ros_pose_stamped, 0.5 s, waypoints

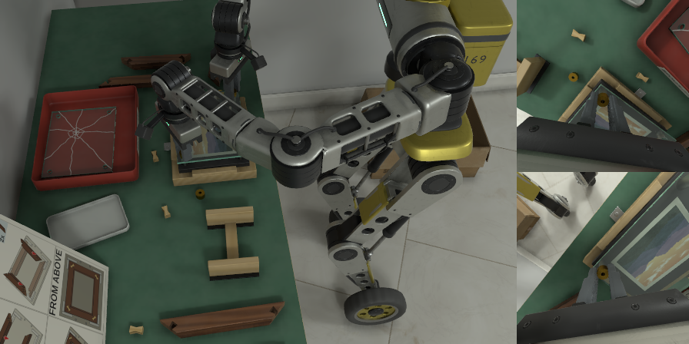R 425 -44 934, 0 0 -100, 51 86 0, 19. L 539 141 934, 0 0 -100, 50 -87 0, 19. Base. Camera 424 892 1834, -4 -61 -80, -100 6 0
right_pose: {position: {x: 0.4253, y: -0.0440, z: 0.9337}, orientation: {x: -0.264, y: -0.964, z: 0.000, w: 0.001}}
right_gripper: {position: 0.0188}
left_pose: {position: {x: 0.5387, y: 0.1406, z: 0.9342}, orientation: {x: 0.966, y: 0.259, z: 0.001, w: 0.002}}
left_gripper: {position: 0.0190}
base: {forward: 0.0000, left: 0.0000, turn_left: 0.000}

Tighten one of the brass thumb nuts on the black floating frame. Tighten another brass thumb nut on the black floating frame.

right_pose: {position: {x: 0.4266, y: -0.0439, z: 0.9336}, orientation: {x: -0.604, y: -0.797, z: 0.000, w: 0.001}}
right_gripper: {position: 0.0338}
left_pose: {position: {x: 0.5377, y: 0.1400, z: 0.9335}, orientation: {x: 0.993, y: -0.118, z: 0.001, w: 0.002}}
left_gripper: {position: 0.0340}
base: {forward: 0.0003, left: 0.0000, turn_left: 0.001}
